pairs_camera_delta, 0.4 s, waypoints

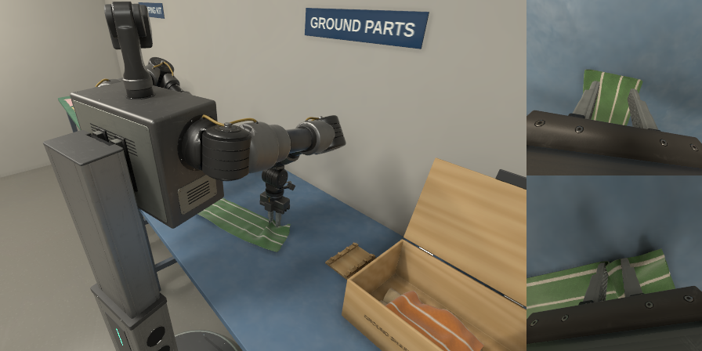R 45 183 1269, 1 87 49, 79 29 -54, 22. L -276 10 1346, 2 87 50, 62 -40 68, 45. Base. Camera 803, -1 -87 -49

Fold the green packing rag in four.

R: position x=-6 y=+0 z=+5 rotation rx=+0.0 ry=-0.1 rz=+0.0 grip=-11 | L: position x=+0 y=+0 z=+0
